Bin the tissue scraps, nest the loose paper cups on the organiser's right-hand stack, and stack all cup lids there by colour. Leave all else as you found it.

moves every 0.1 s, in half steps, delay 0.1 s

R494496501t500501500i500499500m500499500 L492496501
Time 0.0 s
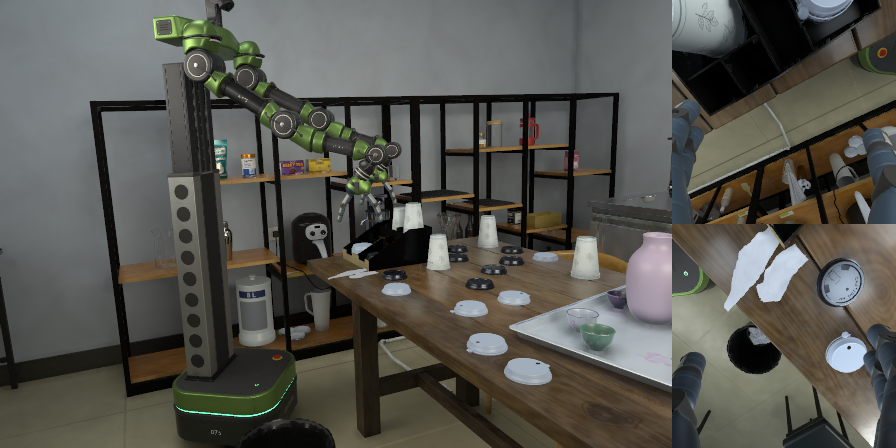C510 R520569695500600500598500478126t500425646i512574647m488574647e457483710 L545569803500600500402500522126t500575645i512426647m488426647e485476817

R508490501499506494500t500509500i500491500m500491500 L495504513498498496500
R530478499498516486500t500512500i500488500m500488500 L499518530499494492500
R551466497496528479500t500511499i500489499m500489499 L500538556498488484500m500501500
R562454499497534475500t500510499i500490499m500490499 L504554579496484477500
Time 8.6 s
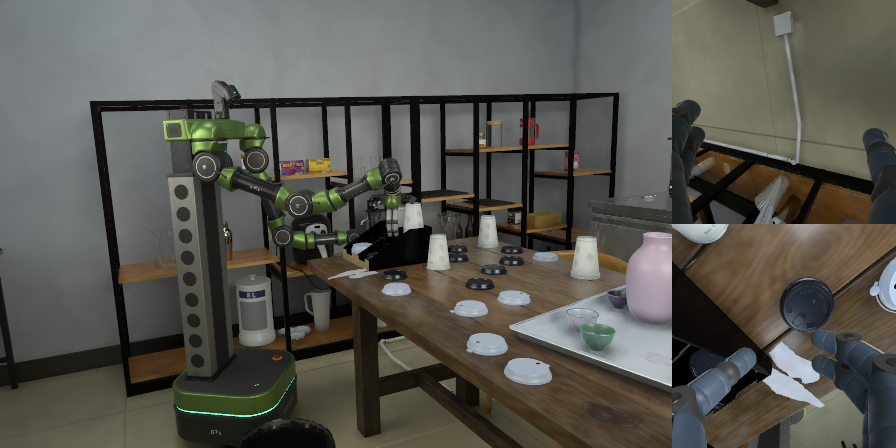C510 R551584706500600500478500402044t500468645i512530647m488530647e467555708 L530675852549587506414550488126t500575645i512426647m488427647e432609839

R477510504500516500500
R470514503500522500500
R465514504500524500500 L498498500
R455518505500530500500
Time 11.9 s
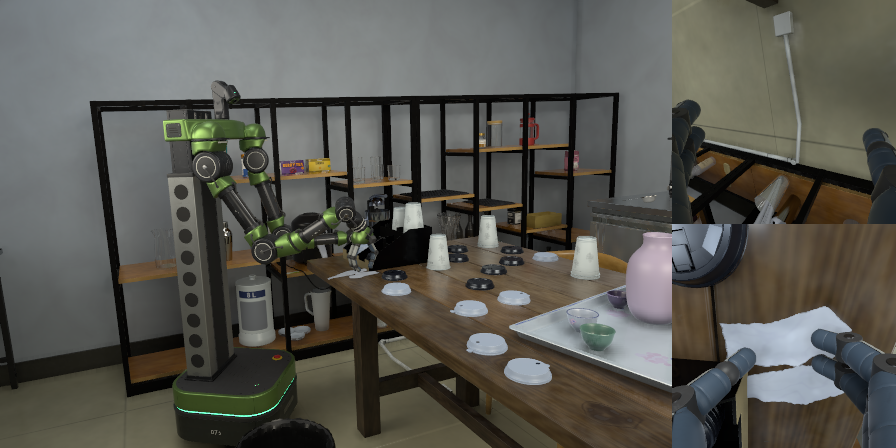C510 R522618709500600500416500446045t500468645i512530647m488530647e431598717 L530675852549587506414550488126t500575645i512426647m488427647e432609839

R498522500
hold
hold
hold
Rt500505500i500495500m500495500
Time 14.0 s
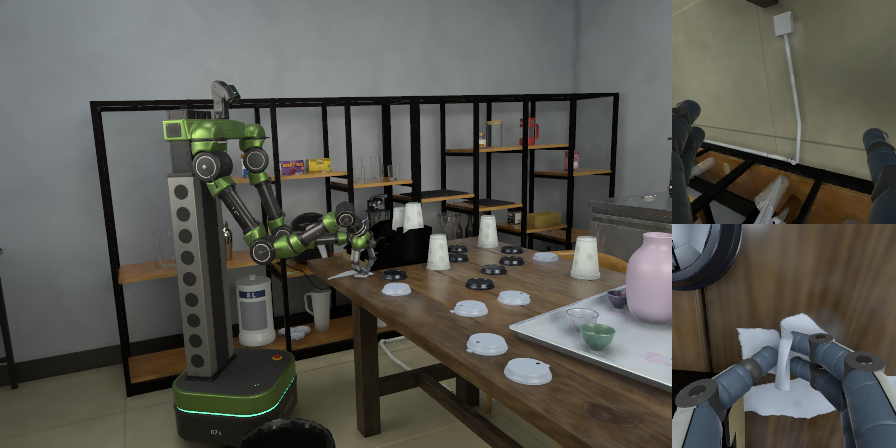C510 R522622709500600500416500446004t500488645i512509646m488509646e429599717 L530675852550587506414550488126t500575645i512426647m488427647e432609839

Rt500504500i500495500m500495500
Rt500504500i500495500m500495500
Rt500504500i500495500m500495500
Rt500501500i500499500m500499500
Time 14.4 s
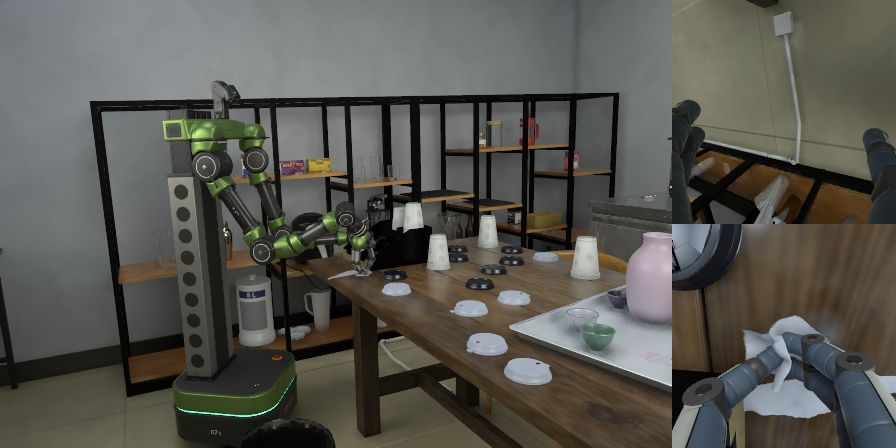C510 R522621709500600500416500446000t500491646i512504647m488504647e429599717 L529675852550587506414550488126t500575645i512426647m488427647e432609839

Rt500511495i500491496m500491496
Rt500521489i500483491m500483491
Rt500527484i500478488m500478488
hold
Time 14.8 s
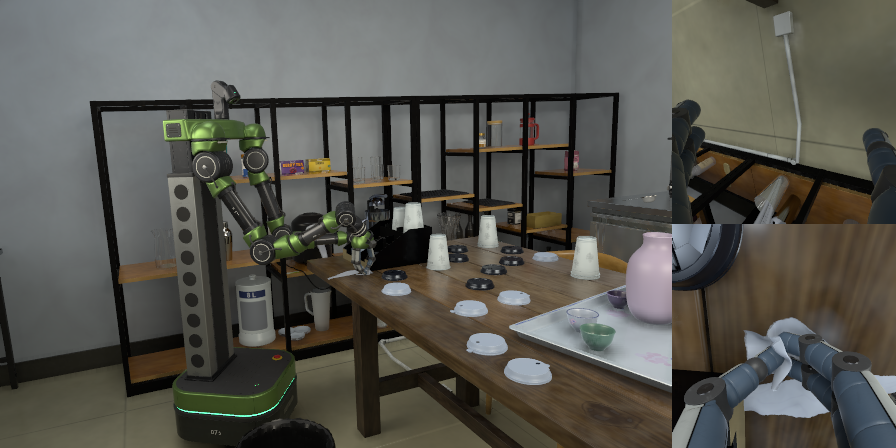C510 R522622709500600500416500446000t500492645i512503647m488503647e430599717 L530675852549587506414550488126t500575645i512426647m488427647e432609839

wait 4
R498472500
R498440500
R498400498
R491384491
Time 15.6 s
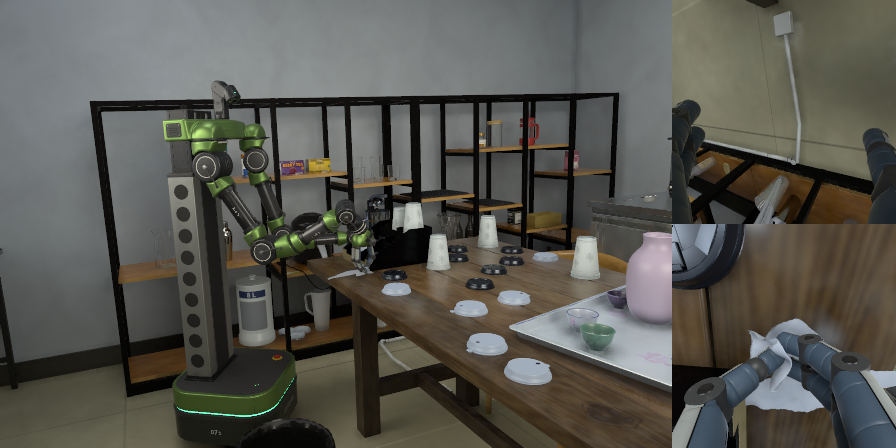C510 R522618709500600500416500446000t500492645i512502647m488503647e431598717 L530675852549587506414550488126t500575645i512426647m488427647e432609839

R465398466500506500500
R438428437500512500500
R417460413500516500500
R406484401500518502500
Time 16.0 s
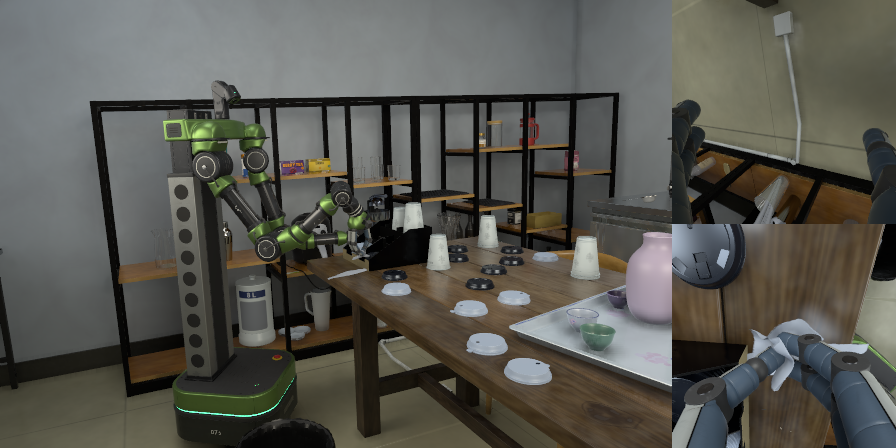C510 R518601704501600500414500449000t500492645i512502647m488503647e434596714 L530675852549587506414550488126t500575645i512426647m488427647e432609839

R402504399500520502500
R402522399500520502500
R411548408500518500500
R420574419500514500500
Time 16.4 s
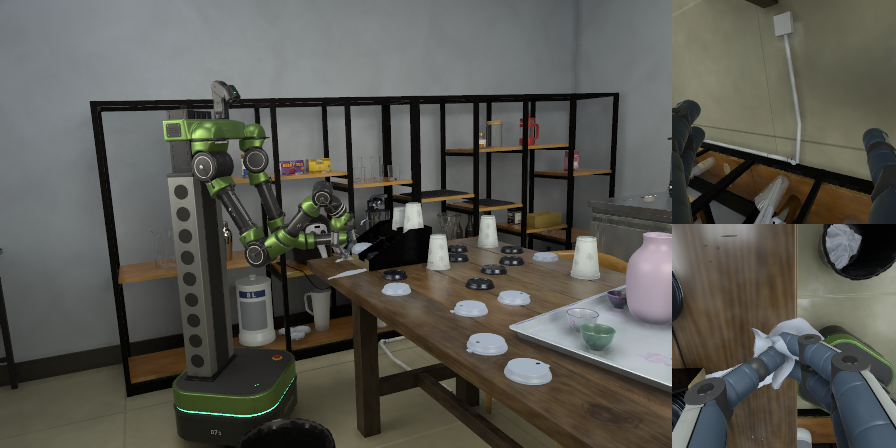C510 R502601687500600500409500459000t500492645i512502647m488503647e425600708 L529675852550587506414550488126t500575645i512426647m488427647e432609839

R429596428500512502500
R435606435500512502500
R440612437500512500500
R440614439498512500500
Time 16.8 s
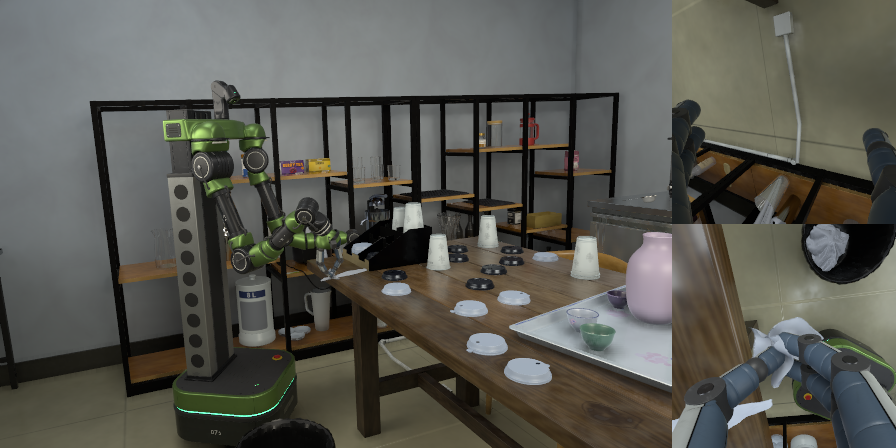C510 R488618673500600501406500467000t500492645i512502647m488503647e409606709 L529675852550587506414550488126t500575645i512426647m488427647e432609839

R440614439498512500500
R440614441498512500500
R440614439500512500500
R440614439498512500500
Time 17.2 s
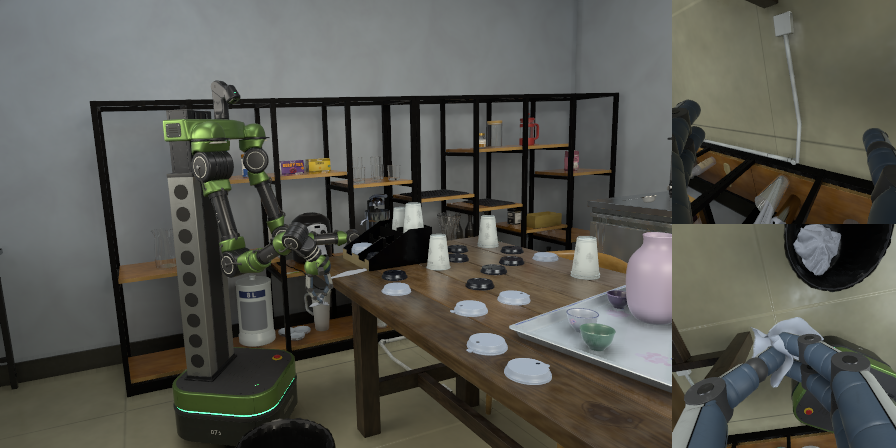C510 R480635664500600500404500473000t500492645i512502647m488503647e401609712 L529675852550587506414550488126t500575645i512426647m488427647e432609839

R440614439498512500500
R438612439498512500500
R438612439498510500500
R440612439498510500500
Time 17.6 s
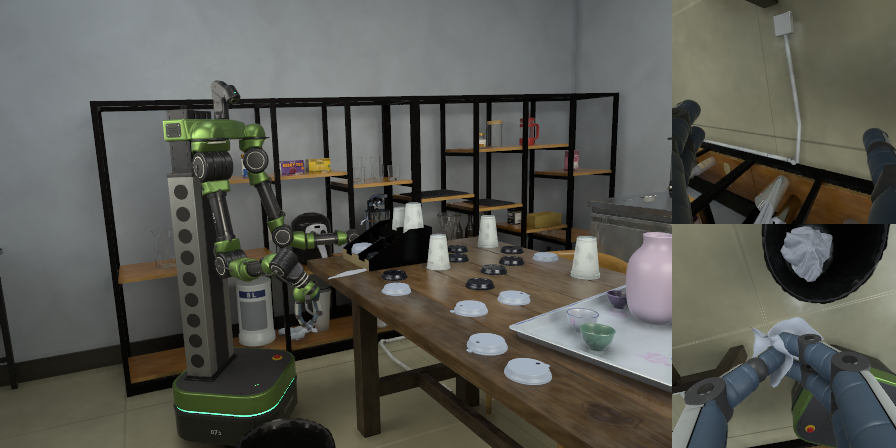C510 R470654653500600501402500480000t500492645i512502647m488503647e396610714 L530675852550587506414550488126t500575645i512426647m488427647e432609839

R440614441498512500500
R440614439500512500500
R440612439500512500500
R440612439498512500500
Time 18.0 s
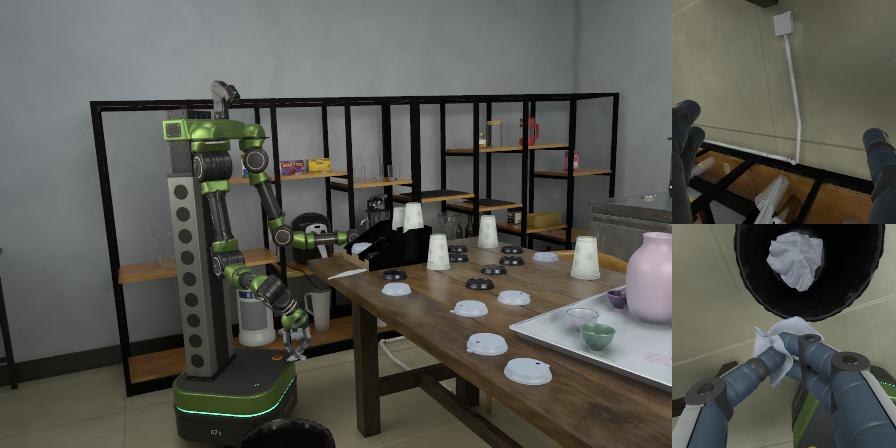C510 R458677642500600501401500487000t500492645i512502647m488503647e394610710 L530675852550587506414550488126t500575645i512426647m488427647e432609839

R440614441498512500500
R444614444498510500500
R453614453498508500500
R466614464498506500500
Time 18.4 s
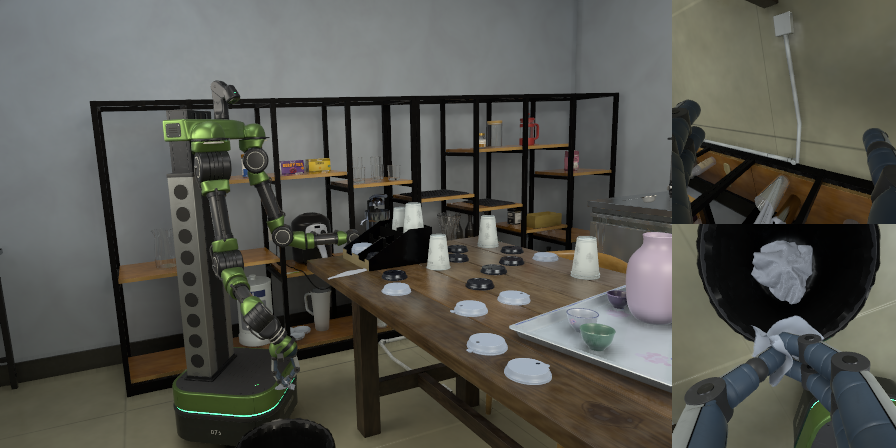C510 R450694633500600501400500493000t500493645i512502647m488503647e396608703 L529675852550587506414550488126t500575645i512426647m488427647e432609839

R478600480
R489580493
R494550501
hold
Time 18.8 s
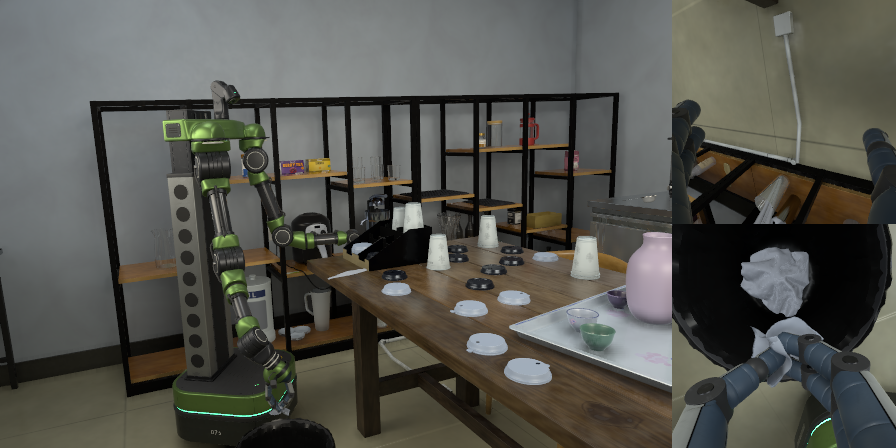C510 R445712628500600500400500495000t500493645i512502647m488503647e401601688 L530675852550587506414550488126t500575645i512426647m488427647e432609839

Rt500525485
hold
hold
hold
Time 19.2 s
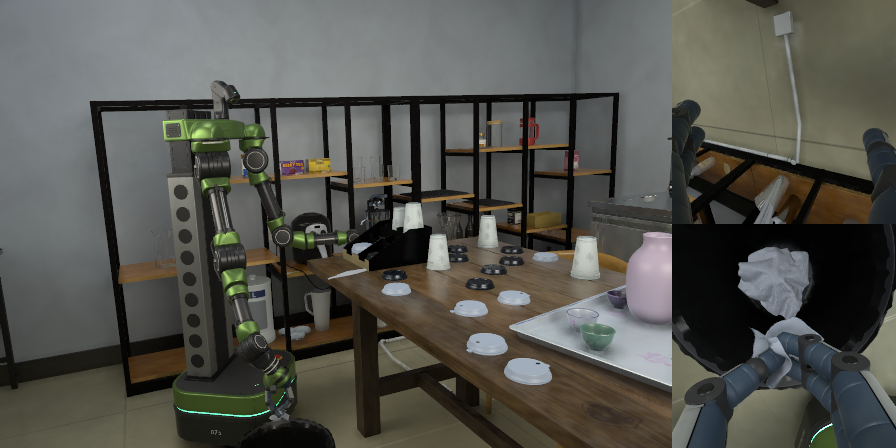C510 R445715628500600500400500495000t500493645i512502647m488503647e402599683 L529675852550587506414550488126t500575645i512426647m488427647e432609839

hold
hold
hold
R500498504
hold
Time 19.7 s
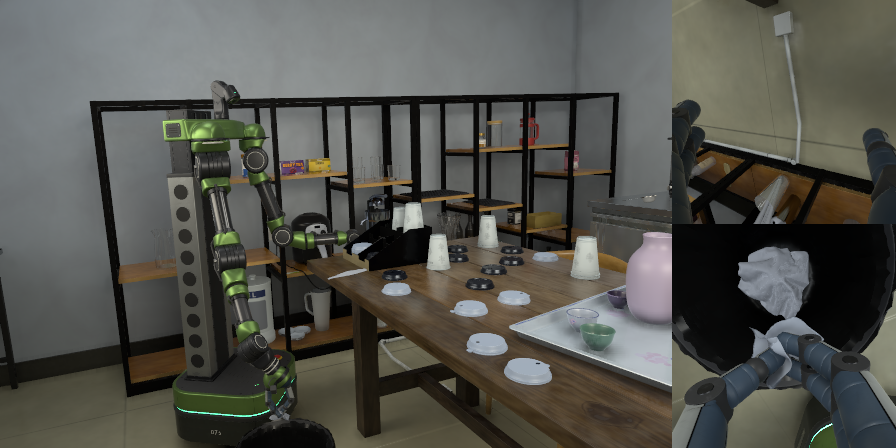C510 R445715628500600500400500495000t500493645i512502647m488503647e402599684 L529675852550587506414550488126t500575645i512426647m488427647e432609839

hold
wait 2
R500498500500502500500
hold
hold
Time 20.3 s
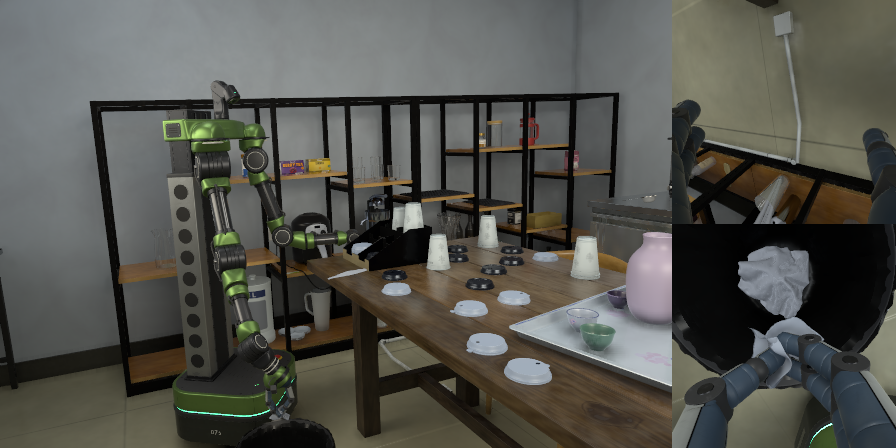C510 R445715628500600500400500495000t500493645i512502647m488503647e402599684 L529675852550587506414550488126t500575645i512426647m488427647e432609839

hold
hold
R498496500t500519489i500486492m500486492
Rt500500497i500506498m500505498
Rt500481501i500518500m500522500
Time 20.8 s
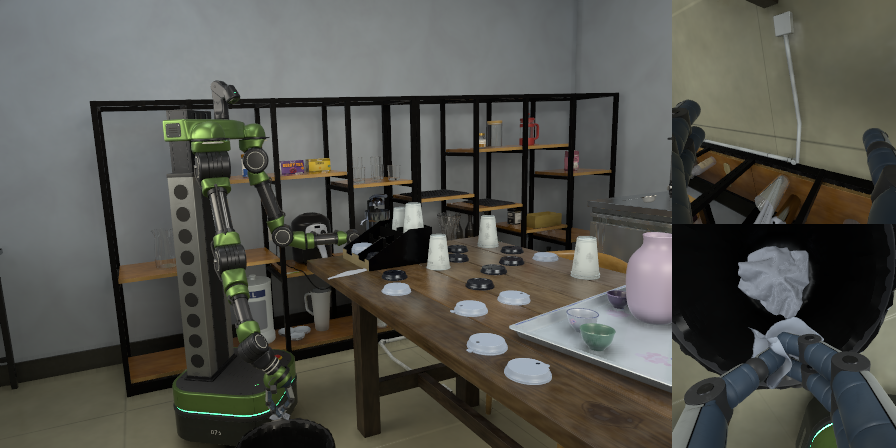C510 R445715628500600500400500496000t500493645i512503646m488504647e402599684 L530675852550587506414550488126t500575645i512426647m488427647e432609839

Rt500477501i500525500m500523500
Rt500477502i500525501m500523501
Rt500489500i500515500m500512500
Rt500496500i500506500
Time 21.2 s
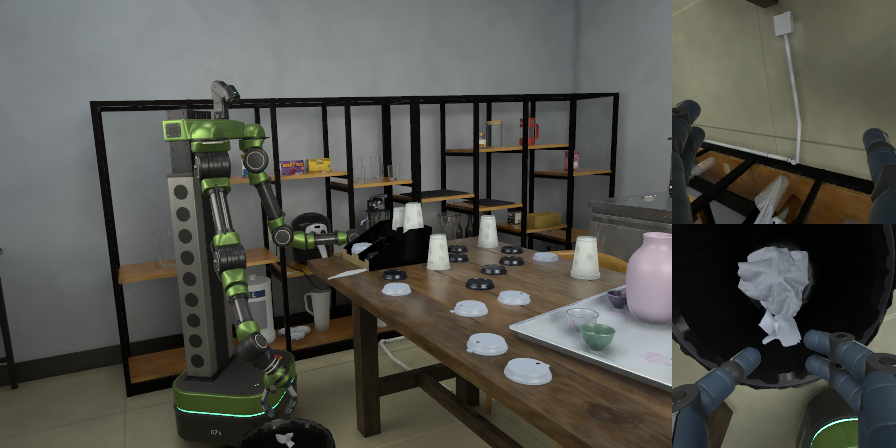C510 R445715628500600500400500496043t500469646i512529646m488529647e402599684 L529675852550587506414550488126t500575645i512426647m488427647e432609839

R500496502500502500500
R500494502
R500474502500500500500
R502450504500496500500
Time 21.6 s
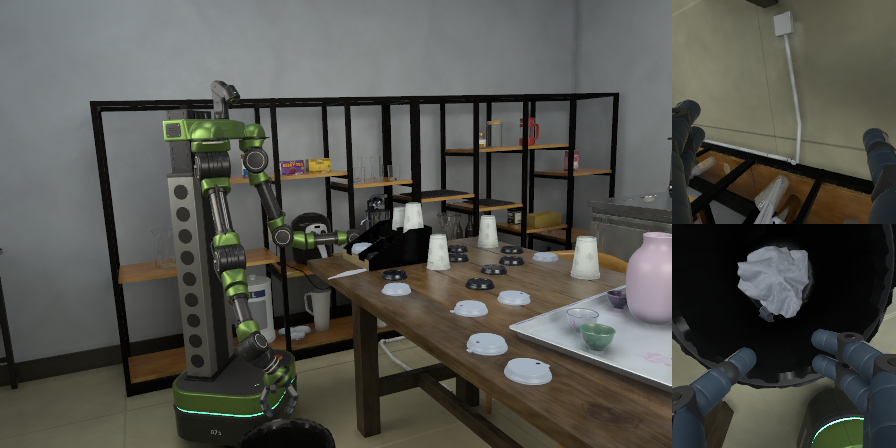C510 R445714628500600500400500497045t500468645i512530646m488531647e402600685 L529675852550587506414550488126t500575645i512426647m488427647e432609839

R507422513500494500500
R513404526500494500500
R526394543500494500500
R538392558500492500500
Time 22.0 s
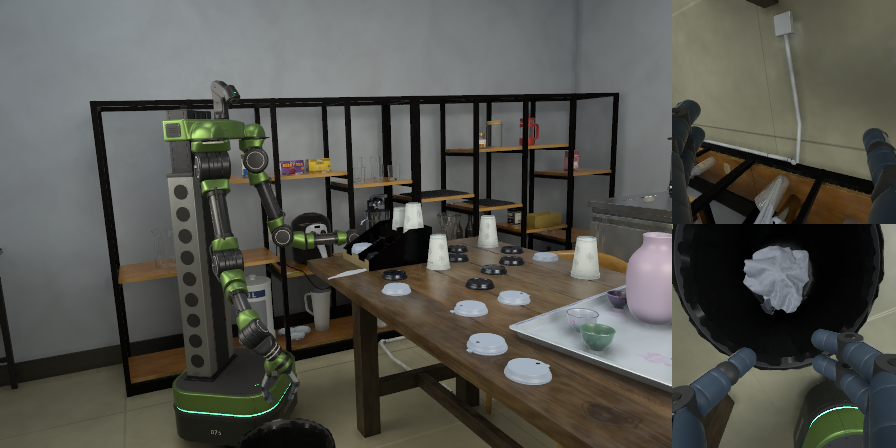C510 R448699631500600500400500493045t500468646i512530646m488531647e396607701 L529675852550587506414550488126t500575645i512426647m488427647e432609839

R547392569500490500500
R550394574500488500500
R550396576500488500500
R550396576502488500500
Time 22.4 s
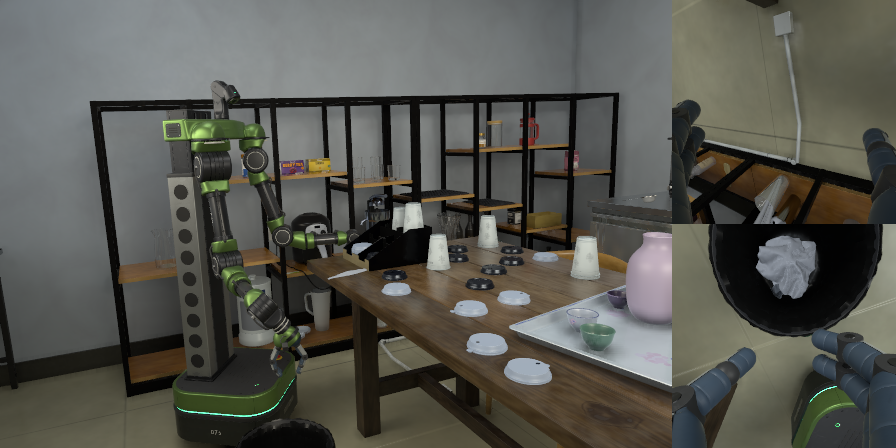C510 R455683642500600499401500488045t500468646i512530646m488531647e393610711 L530675852549587506414550488126t500575645i512426647m488427647e432609839

R552396576502488500500
R552396574502488500500
R552398576502488500500
R550398574500488500500
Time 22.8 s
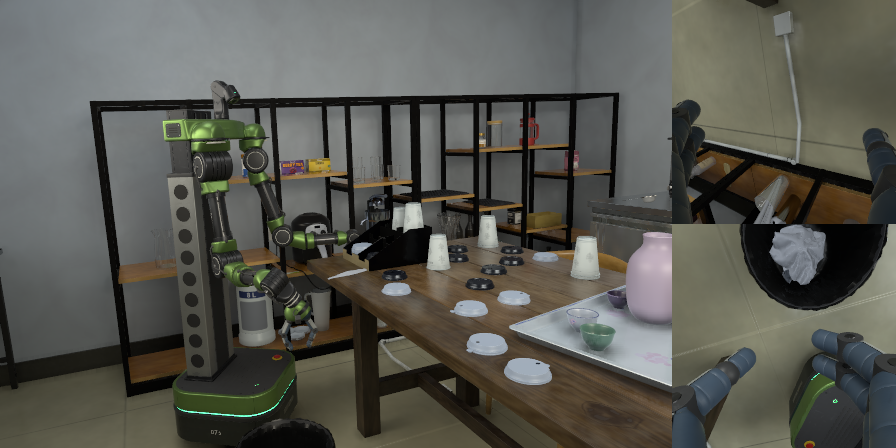C510 R464666654500600500402499481045t500468646i512530646m488531647e392611717 L530675852549587506414550488126t500575645i512426647m488427647e432609839

R550398576500488500500
R550398576502490498500
R550396574502490498500
R550396574502488500500
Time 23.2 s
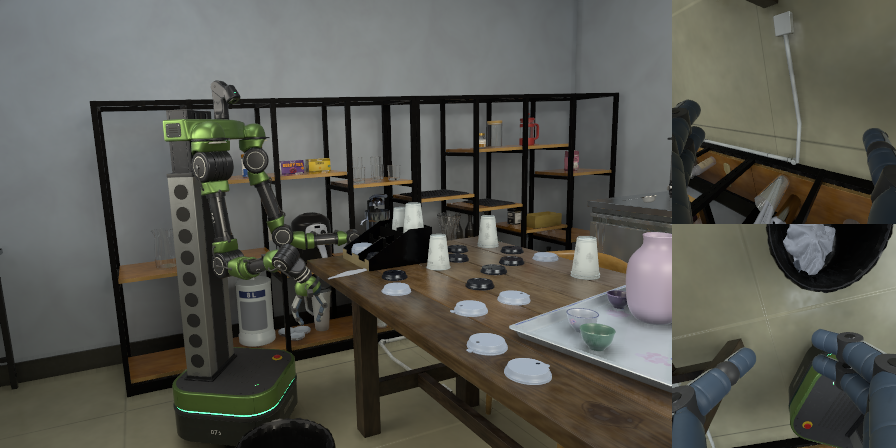C510 R474646668500600499403500474045t500468646i512530646m488531647e393611719 L530675852549587506414550488126t500575645i512426647m488427647e432609839

R550396574502488500500
R550398574502488500500
R550398576502488500500
R552400576502488500500
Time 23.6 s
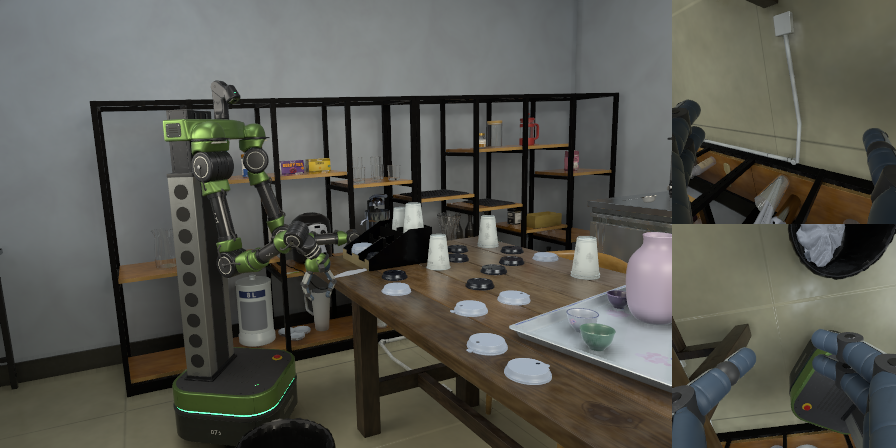C510 R483629681500600499406500467045t500468646i512530646m488531647e400610717 L530675852549587506414550488126t500575645i512426647m488427647e432609839

R556406580500488500500
R559414585500488500500
R561420591502486500500
R562424593502486500500
